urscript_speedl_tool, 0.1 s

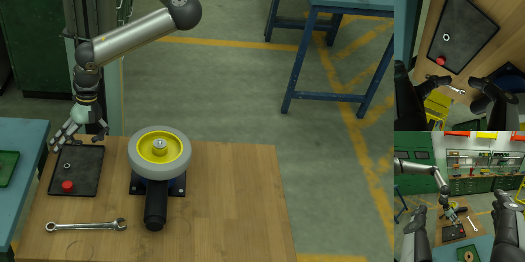R -612 556 953, 97 7 -23, -22 -8 -97, 126, tips 0 -75 145, 23 74 147, 0 74 147, -23 74 147. L -259 977 940, -4 97 -25, 87 15 47, 28, tips 0 25 129, 23 -100 131, 0 -21 130, -23 -101 130. Camera 1108, 6 69 72, 100 -9 0

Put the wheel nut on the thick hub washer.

speedl(in_tool([-0.002, 0.003, -0.003, 0.00, 0.00, 0.00]), a=5) # right
rq_move(0) # right
set_thumb([0.000, 0.000, 0.000]) # right
set_index([0.000, 0.000, 0.000]) # right
set_middle([0.000, 0.000, 0.000]) # right
set_ring([0.000, 0.000, 0.000]) # right
speedl(in_tool([0.108, -0.086, 0.136, -0.38, 0.29, -1.20]), a=5) # left
rq_move(196) # left
set_thumb([0.000, 0.000, 0.000]) # left
set_index([0.000, 0.000, 0.000]) # left
set_middle([0.000, 0.000, 0.000]) # left
set_ring([0.000, 0.000, 0.000]) # left
